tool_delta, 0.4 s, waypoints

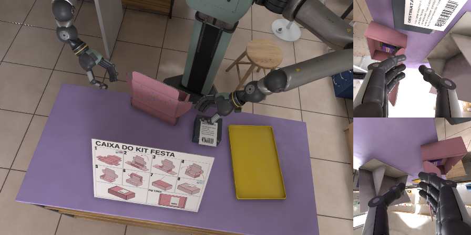R -193 895 598, 61 66 -43, 57 1 82, 29, tips 0 -24 145, 23 22 146, 0 22 146, -23 22 146. L 193 885 465, -65 76 0, -1 -1 -100, 28, tips 0 24 145, 23 -22 147, 0 -22 147, -23 -22 146. Base. Camera 1899, 9 89 44, 99 -10 0

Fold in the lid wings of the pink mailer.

R505552474530522532500t500499500i500500500m500500500r500500500 L495444498482518483501t500500500i500500500m500500500r500500500 B500500500
